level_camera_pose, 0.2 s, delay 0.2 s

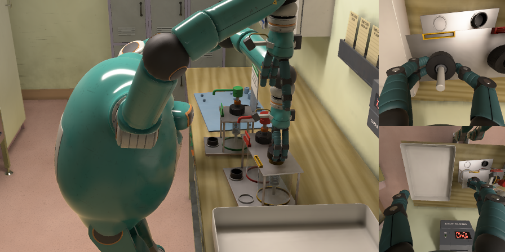R 201 419 1059, 0 100 0, -13 0 99, 126, tips 0 -75 146, 12 74 147, -12 74 147. L 258 694 1275, 0 100 -1, -2 1 100, 46, tips 0 31 145, 12 -32 146, -12 -32 146. Base. Camera 868, 0 43 90, 100 0 0
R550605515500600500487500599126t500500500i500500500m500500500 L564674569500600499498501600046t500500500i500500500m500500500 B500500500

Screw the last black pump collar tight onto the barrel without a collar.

L564674569500600499503501600031t500471490i500524493m500524493
